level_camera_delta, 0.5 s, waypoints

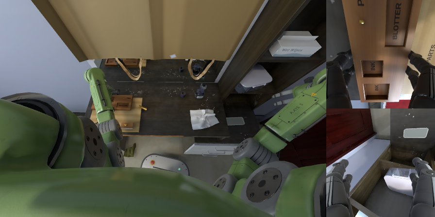R 597 477 293, 46 84 29, -88 46 9, 126, tips 18 -74 147, 18 74 147, -18 74 147, -18 -74 147. L -345 741 423, 0 100 -2, -2 -2 -100, 103, tips 18 60 148, 18 -59 147, -18 -59 147, -18 60 147. Base. Camera 772, 0 89 45, 100 0 0

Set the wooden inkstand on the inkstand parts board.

R500500500 L500499500500500500512t500508499i500492500m500492500r500508500 B500500500
